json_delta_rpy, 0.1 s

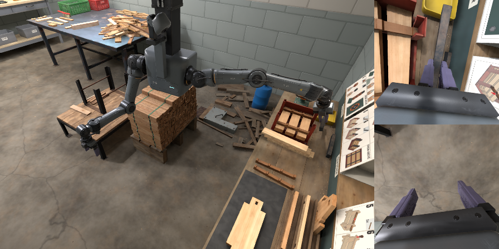R 536 -357 604, 0 0 -100, 0 100 0, 94. L -104 997 973, -23 39 -89, 14 92 36, 18. Base. Camera 1106 679 1746, -67 -33 -66, -45 89 2

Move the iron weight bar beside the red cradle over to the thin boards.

{"left": {"position": {"x": 8.2, "y": -5.9, "z": 18.7}, "rotation": {"roll": -0.4, "pitch": 0.6, "yaw": -2.6}, "grip": 0.00}}
